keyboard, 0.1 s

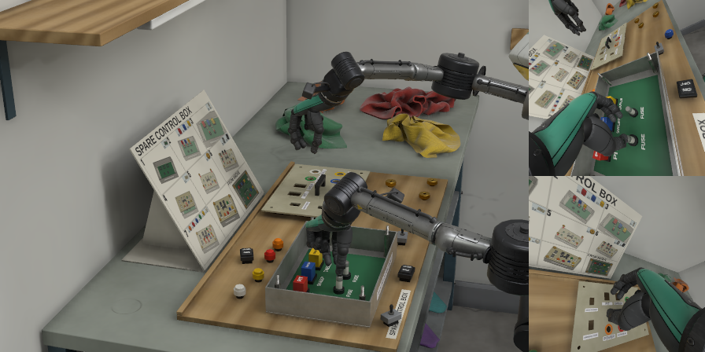R 85 711 1885, 0 100 1, -69 -1 72, 26, tips 15 26 124, 24 68 125, 6 67 125, -10 40 66, -21 39 60. L 126 828 1533, 0 100 -1, 21 -1 -98, 31, tips 15 -24 124, 24 -69 125, 6 -70 125, -10 -40 66, -22 -40 59. Base. Camera 898, -1 38 92, 100 2 0

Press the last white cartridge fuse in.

R> x1 L> x1
